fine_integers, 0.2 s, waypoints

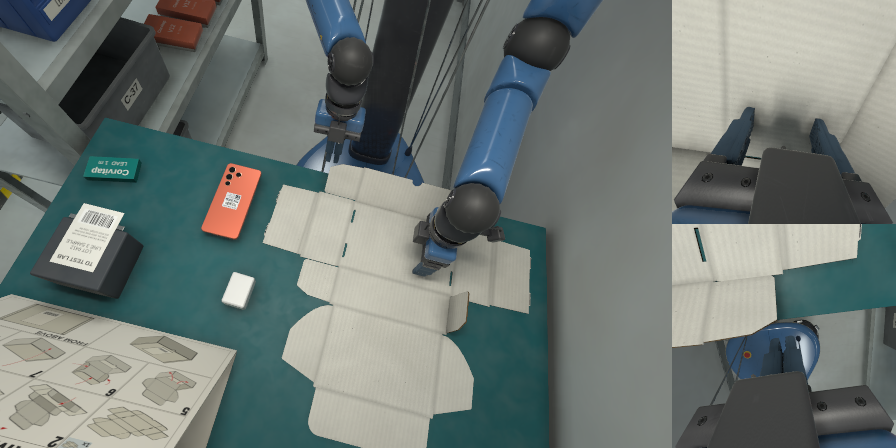R 321 -109 28, 20 0 -98, 6 -100 2, 6. L 495 126 16, 0 0 -100, -100 1 0, 70. Base. Camera 765 -68 687, -39 0 -92, -22 97 10
32059,-10921,2834,31144,911,3131,619,49501,12564,1550,22108,-22285,-61,7030,0,0,0

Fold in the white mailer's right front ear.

32088,-7936,1875,31205,-236,3233,810,49539,12585,351,21981,-22409,-70,7107,-1,2,3
